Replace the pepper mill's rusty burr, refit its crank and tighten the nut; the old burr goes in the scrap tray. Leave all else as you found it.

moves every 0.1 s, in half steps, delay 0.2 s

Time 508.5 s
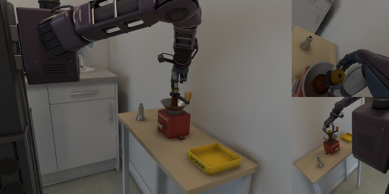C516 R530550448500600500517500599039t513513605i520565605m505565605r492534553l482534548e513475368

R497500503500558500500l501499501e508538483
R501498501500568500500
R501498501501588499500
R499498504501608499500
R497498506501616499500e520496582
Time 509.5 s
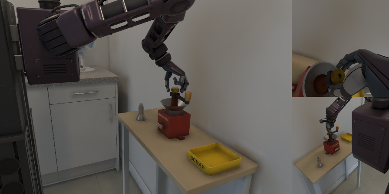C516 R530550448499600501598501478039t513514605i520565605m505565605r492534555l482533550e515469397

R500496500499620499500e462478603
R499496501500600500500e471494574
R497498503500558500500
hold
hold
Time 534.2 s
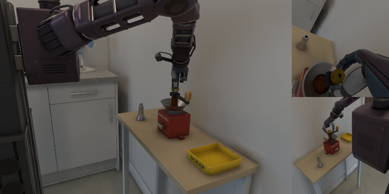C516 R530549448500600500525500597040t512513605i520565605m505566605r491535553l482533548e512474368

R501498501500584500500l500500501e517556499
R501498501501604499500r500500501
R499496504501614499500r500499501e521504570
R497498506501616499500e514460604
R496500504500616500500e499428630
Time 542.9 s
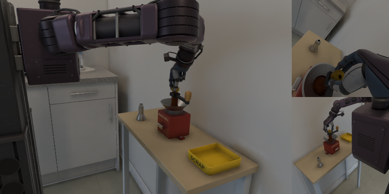C516 R529549448500600500484500599022t519522604i520556605m504557605r492533549l482533544e515493364

Rt489520493r499501499l500501499
hold
Rt497520493i499492498
R503502503500502497500t501510498i499497500m500493498
R503506503500506497500t503500500i500501500m499500500r501500501l500499500
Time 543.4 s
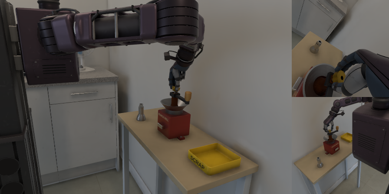C516 R529548448499600500483500599022t509522604i520554604m505560606r491535548l482535543e515493364

R501506501499526499500t503498500i500503500m499502500
R501506501500556500500t501496500i500505500m500504500
R501500501500576500500t500492500i499508500m500507499r500500502l500500502e491478484
R497498500500584500500i499508500m500504499l500500502
R496498502500586500500t500496500i499506500r499499505l501499505
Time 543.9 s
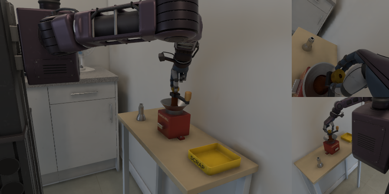C516 R530549448500600500517500599033t512517604i521561605m505564606r492535549l482534543e514490362

R497498503501592499500i500502500
R499498504501600499500m501499500r500499504l500500502
R499498504501608499500t501501500i500499500r500500502l500500502e522498563
R499498504500610500500e519458592
R500498503499588499500r500500501e512446586
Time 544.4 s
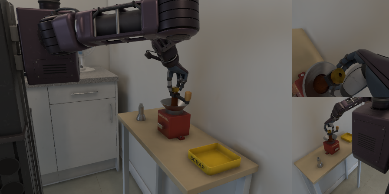C516 R529549448499600500584500554040t512513604i520566605m505565605r492533554l482533548e517489369

R501496501500546497500l500500501
hold
hold
R497500500
hold
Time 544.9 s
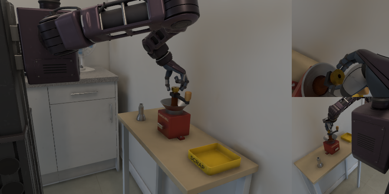C516 R530549448500600501599499517039t513514604i520565605m506565605r492533555l482533550e518483380

hold
R497500503
hold
R496500502
hold
R497500503
hold
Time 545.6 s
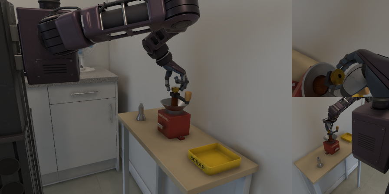C516 R529549448500600501599500517039t513514604i520565605m506565605r492533555l482533550e518483381

Rt500505500i500495500m500495500
hold
Rm500495500
Rt500504500i500496500m500495500
Rt500504500i500496500m500495500
Rt500499500i500496500m499500500
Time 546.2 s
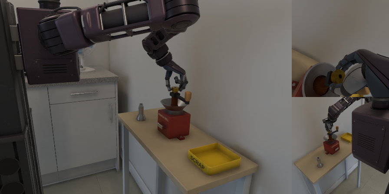C516 R530549449500600501599500517028t513518604i520559605m506559606r492533555l482533550e518483381

Rt500503499i500499500m499497499
Rt501513497i499495499m500493497r500501498l500500499
Rt501521494i499492498m500489496r500500497l501500498
Rt501517496i499493498m500491497
R497498500500494500500i499492498r500500498l501500498e496486499
R497498500499458501500m500490497r500500498l501500498e490484467
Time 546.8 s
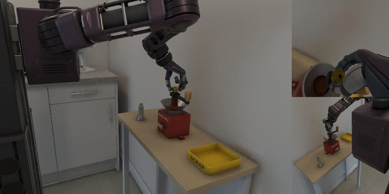C516 R530549449500600501599500517025t513521604i520558605m505558605r492534553l482533548e518483381

R497498500499416501500r500500498
R497498500500394500500r500500498l500500498e480502420
R499498499501396499500t501518495i499492498r500500498l500500498
R499496501501432499500t501521494i498490498m499488496r500500498
R499492501501472499500t501523493i498489497m499487495r500501498l500501498
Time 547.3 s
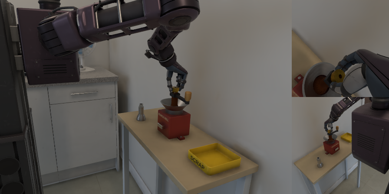C516 R530549448499600500574501568025t513520604i520557605m506558605r492534550l483533546e514481368

hold
Rt501519494i499491497m499489496
Rt501516496i499493498m500491497r499501499l500501499
Rm500491497
hold
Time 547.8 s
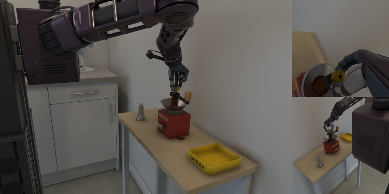C516 R530548448500600500557500582024t513521604i520557605m505558605r492534548l482534543e514481366

Rr500501499l500501500
hold
R499498499
hold
hold
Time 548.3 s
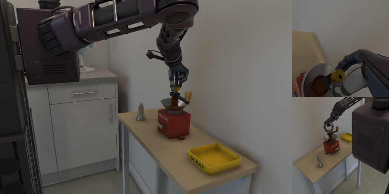C516 R530548448500600500558500582025t513520605i520557605m506558605r492536547l482535543e514481366

R497478495t501520494i499491498m499489496
R493464483500498500500t501522492i499490497m499488495e485476478
R482470449500494500500t501523492i499489497m499487495e471496439
R473492414500490500500t501515496i499493498m500491497e456530402
R469514394500490500500t501518495i499492498m500489496e443558384
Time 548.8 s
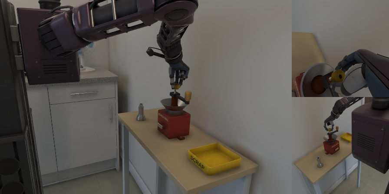C516 R529544446500600500557500582024t513521604i520557605m505558605r492536547l482535543e511479360

R469530391500488500500t501520494i499491498m500488496e430568386
R471550404499488501500t502523492i498490497m500487495e430572405
R474568418499488501500e432566423
R481590434497488500500e451554450
R486604453499488499500e470540473
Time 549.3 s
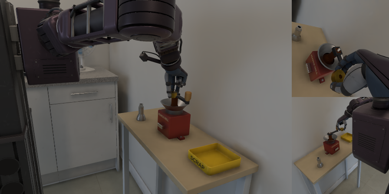C516 R522551420500600501549499587024t513521604i520557605m505558605r492536547l482535543e494495334

R491612471500490500500t501519494i499491497m500489496
R495614485500490500500t501521493i499490497m500488495
R497612497500490500500t501522492e525536526
R499604501500490500500
R497582503500494500500
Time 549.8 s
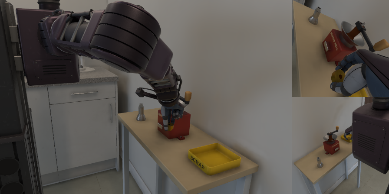C516 R520578410500600500540500592024t513521604i520557605m506558605r492536547l482535543e494504334

R497556503499496499500
R497528500
R499508501500500500500
hold
Rt503522493
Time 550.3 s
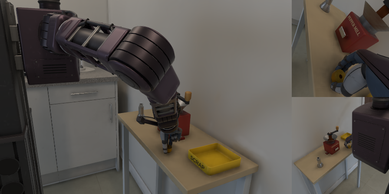C516 R519594410500600500535500594024t512521604i520557605m506558605r492536547l482535543e497510338

hold
hold
hold
R500500503
hold
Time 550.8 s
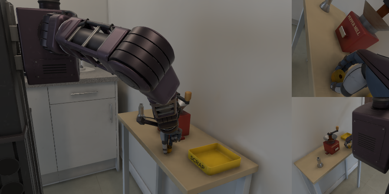C516 R519594410500600500536500593024t513521604i520557605m506558605r492536547l482535543e497510338

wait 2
R499500501500498500500t501512497i499495499m499494498
Rt501500500i500499500m500499500
R499500501500496500500t500498500i500502500m500502500
R499494501t500496500i500504500m501504500
R499466501500500500500t500491500i500510500m500510500r500500501l500500501
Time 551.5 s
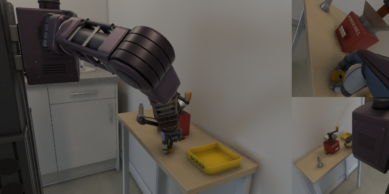C516 R520594410500600500535500594026t513519604i520557605m505559605r492536547l482535543e498509338

R499434501500508500500m500508500r500497503l500500503
R499408501500518500500t500495500r500498505l500499503
R499394501501526501500t500499500r500499503l501498505
R499388501501530501500r500500502l501498503
R499388501500532503500r500500502
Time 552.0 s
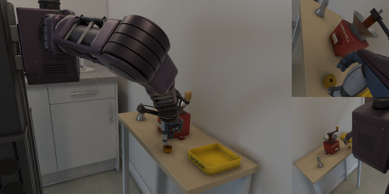C516 R520580410500600501542499591044t513510604i520567605m506568605r492534551l482535546e492504332

R502390510500532503500l500500501
R504392522501532501500r500500502l500500502
R511404548501532501500r500500502
R518420570501530501500
R523448591501530501500r500500502
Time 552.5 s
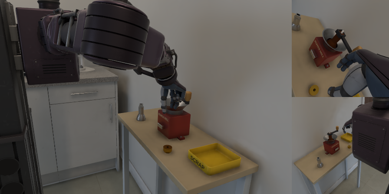C516 R520551413499600502565499576044t513511604i520568605m506568605r492534554l482533549e491499331

R525472603501532501500r500500501e589460601
R529488609501532501500e584464619
R528500606501532501500e570476619
R520528588501528501500e552500603
R513552563501524501500
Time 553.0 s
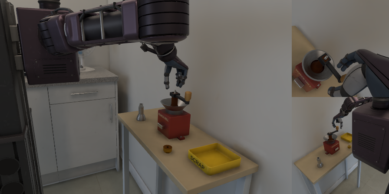C516 R527542437498600504584500555044t513511604i520568605m506568605r492533555l482533550e512490358

R507560531
R502552510501506499500
R497530500
hold
R496502502
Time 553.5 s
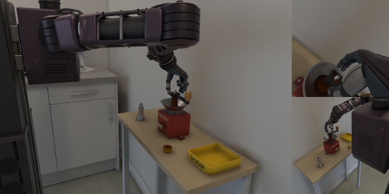C516 R530554448498600505591500542044t513511604i520568605m506568605r492533555l482533550e517496370

hold
hold
Rt500505500i500495500m500495500
hold
Rt500505500i500495500m500495500
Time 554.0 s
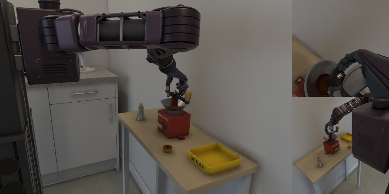C516 R530554448498600505591500542043t513511604i520567605m506567605r492533555l482533550e517496370

Rt500504500i500496500m500495500
Rt500504500i500496500m500495500
Rt500504500i500496500m500495500
Rt500504500i500496500m500495500
Rt500499500i500496500m500499500
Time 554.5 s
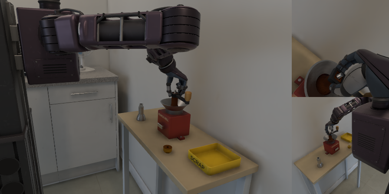C516 R530554448498600505591500542029t513518604i520559605m506559605r492533555l482533550e517496370

Rt500506499i500498500m499497499
Rt501520495i499492498m499491496r500500498l500500498
Rt503532488i498486496m499485494
Rt504534486i498484495m499484493r500500497l501500498
R497498503493500496500t504534485i498482494m499482492l501500498e503486511
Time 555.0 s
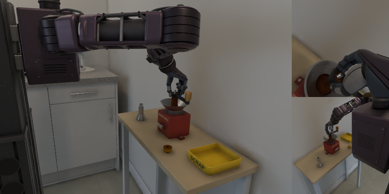C516 R530554448498600505591500542024t513520604i520558605m505558605r492533554l482533549e517496370

R496496504481500491500t504533486r500500498e508466539
R497490506474500487500r500500498l500500498e509454553
R497484506475500489500r500500498l500500498e505456548
R496468504483500492500e499448531
R495444503493498496500r500500498l500500498e488430516
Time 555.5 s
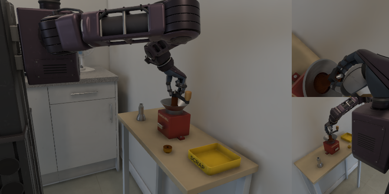C516 R530553448505599490591500542024t513521604i520557605m504557605r492533551l482533546e519489378

R493442526499494499500e485420529
R491466567500490500500e489440566
R490494598501488501500t503533485m500483493r500501499l500501499e498476592
R488516610501486501500e502508593
R489530605501484501500e503526589
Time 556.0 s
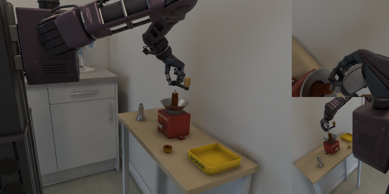C516 R529544460507599488588500548024t513521604i520557605m504557605r492533549l482533544e517475391

R488544597501484501500e500538586
R488558588503484500500t502533486m500482492r499501499l500501499e500552578
R490574577503486500500e499568567
R492586566504486501500
R493594550504484501500
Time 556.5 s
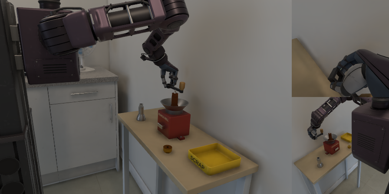C516 R527555482507599490581501558024t513521604i520557605m506557606r492535548l482535543e517482409

R495602536503484500500r500501499e499588526
R496606523503486500500e495598517
R496602513501486501500
R497590506503490500500
R497574500501494499500
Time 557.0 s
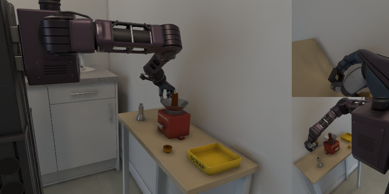C516 R526582493506600493573501569024t512521604i520557605m507558606r491536547l482535543e516507420

R497552500
R497532500500498500500
Rt505533486
hold
hold
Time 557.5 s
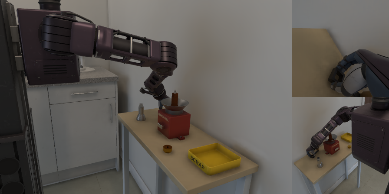C516 R526594493506600494570500571024t512521604i520557605m507558606r491536547l482535543e514516420

hold
hold
R499498499
hold
R497498500
hold
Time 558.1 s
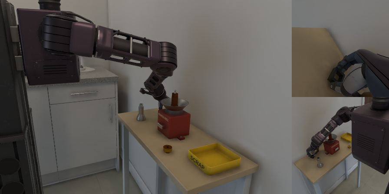C516 R526594493506600494570500571024t513521604i520557605m507557606r491536547l482535543e514516420

hold
Rt502518495i499491498m499490497
R497500500500498500500t499500500i500499500m500499500
R497498500500496500500t500498500i500502500m500502500
R499494499500496500500t500497500i500504500m500504500
R499466499t500491499i500510499m500510499r500500501l500500501
R499436499500498500500i500509500r500498505l501497503
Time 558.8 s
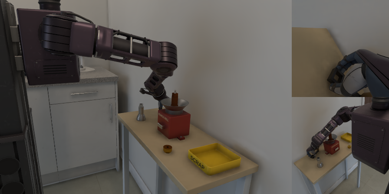C516 R526594493506600494569500572029t513518605i521560605m507560606r491536547l482535543e514516420

R498410496501496501500t500495500i499505500m499505500r500499504l500499504
R498398490501494501500t500500501l501498503
R499392480503494503500m499499500r500500502l500500504
R500394470502494504500t500501500i500499500
R502400456502494504500r500500502e511426440
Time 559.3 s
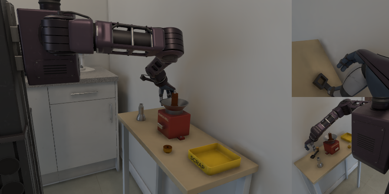C516 R526572491505600496566500575043t513511605i520567605m506567606r492534551l482533547e518502413

R504408442500494503500r500500502e507428426
R505422426501494501500l501500501e504442412
R505436413502494504500r500500502e499456397
R507452402502494504500e493468389
R507466396502494504500e485480385
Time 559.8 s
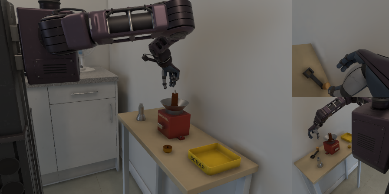C516 R527550475503600498562500578042t513512604i520567605m506567605r492534554l482533550e520486392

R507480393502494504500e477490382
R507494399
R506528427500496503500
R502558462
R501568487
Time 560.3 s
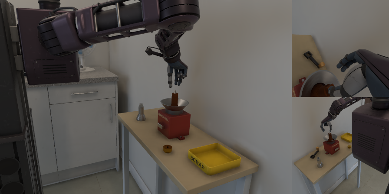C516 R529547450501600500559499581042t513512604i520567605m505567605r492534555l482533550e515485365

R499554499
R499528501
R497510500
hold
hold
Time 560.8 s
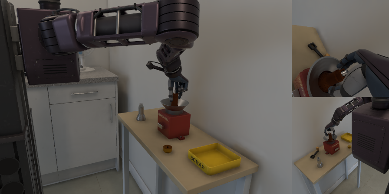C516 R530558448500600500558500581042t513512604i520567605m505567605r492534555l482533550e515492365

hold
Rt500505500i500495500m500495500
hold
Rt500505500i500495500m500495500
Rt500504500i500495500m500495500
Rt500504500i500495500m500495500
Rt500504500i500495500m500495500
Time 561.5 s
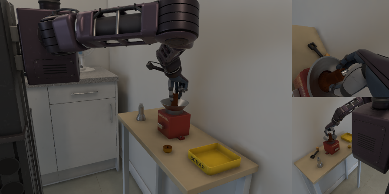C516 R530558448500600500558500581032t513516604i520561605m505561605r492534555l482533550e515492365

Rt500504500i500495500m500495500
Rt499504500i500500499m500495500
Rt499504500i500501500m500501500
Rt500504500m500501500
Rt500503499i500498500m500496499
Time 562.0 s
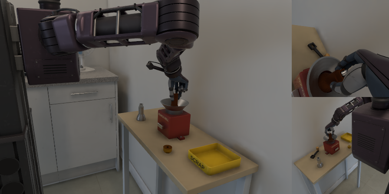C516 R530558448500600500558500581022t513522605i520557605m506556606r492534555l482533550e515492365

Rt501511497i499493499m499490497r500500499l500500499
Rt502518494i499489497m499486495r500500498l500500498
Rt502520493i499489497
R497484500t501518494i499491497r500500498l501500498
R497458500t500515495i499494498m500490496r500500498l501500498
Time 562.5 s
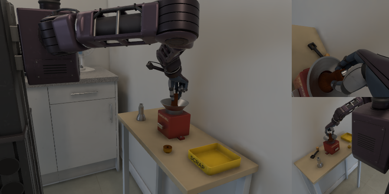C516 R530558448500600500558500581018t514524604i520555605m505555606r492534554l482533549e515492365

R497434500t500515495i498493498r500500498
R496424502t500518494i498492498m500488495r500500498l500500498e490454491
R496422502t500520493i498491498m500487495r500500498l500500498e488452492
R497422500t500521492i499490497m500487494r500500498e487458491
R504430490500502500500r500500498l500500498e483468482
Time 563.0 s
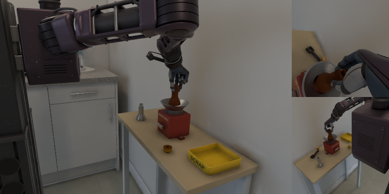C516 R530548448500600500558500581018t514524604i520555605m505555606r492534551l483533546e514486363

R513440471500506500500r500501498l500501498e479476470
R524458446500510500500t501519494i498492498m499488495
R537478420500514500500t501521492i498492497m499487494
R546494404500518500500r500501499l500501499
R548502398500518500500
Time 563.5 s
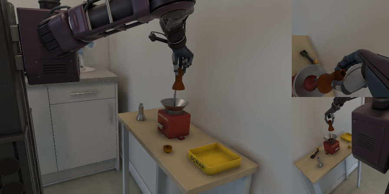C516 R534531440500600500562500578017t513524604i520554605m506555606r492535548l482534543e507480353

R547508400499518499500
R546518404499518499500e459530444
R545534408499518499500e462532452
R541550416500518500500e470532465
R534568426500518500500e476532473
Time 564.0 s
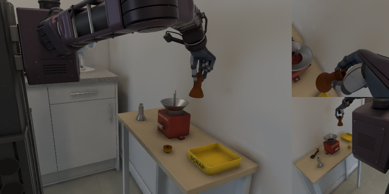C516 R546534414500600501574500567017t513524604i520554605m506555606r492536547l482535543e497489338

R529584440499518499500
R520594456499518499500
R511600472500518500500
R505592486500514500500
R501576496499510499500
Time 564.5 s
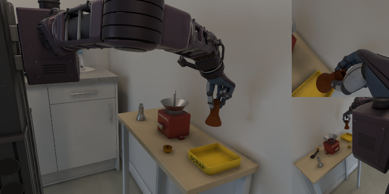C516 R554555398500600500584500555017t513524604i520554605m506555606r492536547l482535543e494496334

R499548501499506499500
R497520503
hold
hold
hold
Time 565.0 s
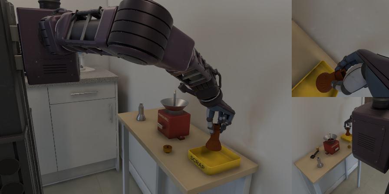C516 R555570396500600500587500549017t513524604i520554605m506555606r492536547l482535543e497499336

hold
hold
R499494501
hold
hold
